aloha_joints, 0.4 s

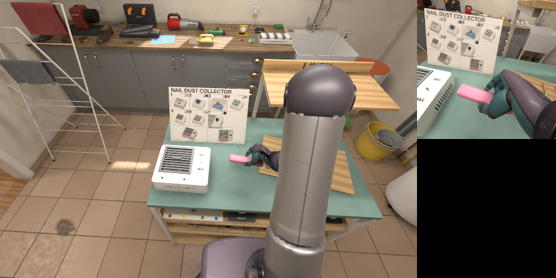R joints 2 38 -16 126 -57 -42 71, 495 10 153, 8 49 -87, 99 -16 0, 18, tips 15 24 124, 16 68 125, 7 45 63, -10 42 56, -22 42 51. Torso joints 804. Base. Camera 20 157 846, 64 3 -76, 4 -100 0
[0.033, 0.666, -0.276, 2.194, -1.000, -0.734, 1.246, 0.18, 0.015, 0.024, 0.124, 0.016, 0.068, 0.125, 0.007, 0.045, 0.063, -0.010, 0.042, 0.056, -0.022, 0.042, 0.051, 0.804, 0.000, 0.000, 0.000]

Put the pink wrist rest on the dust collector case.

[-0.248, 0.552, -0.196, 2.306, -0.652, -0.607, 1.131, 0.02, 0.016, 0.035, 0.122, 0.017, 0.056, 0.122, 0.007, 0.045, 0.063, -0.010, 0.042, 0.056, -0.021, 0.041, 0.051, 0.805, 0.000, 0.000, 0.000]
